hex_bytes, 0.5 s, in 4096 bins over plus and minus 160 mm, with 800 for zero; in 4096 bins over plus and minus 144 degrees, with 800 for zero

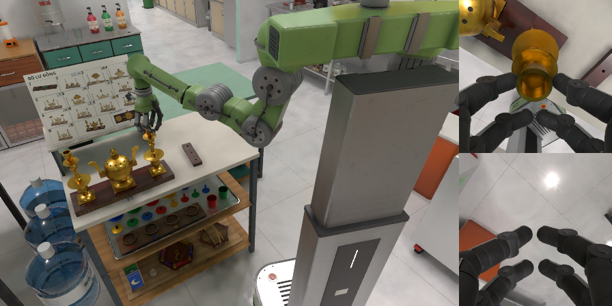R 713 695 1199, 6 97 24, -97 0 23, 3, tips 19 -10 146, 18 10 146, -18 10 147, -18 -10 147. L -325 648 1013, -1 100 0, 45 0 89, 30, tips 19 22 146, 18 -24 146, -18 -9 142, -18 9 142. Base. Camera 901, -2 61 79, 100 3 0

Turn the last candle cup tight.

7FE7FD803800800800F8B8008008008008008008008008008008008008087FC757800800800AEE7F280F8118007E880E80076E830800896829800800800
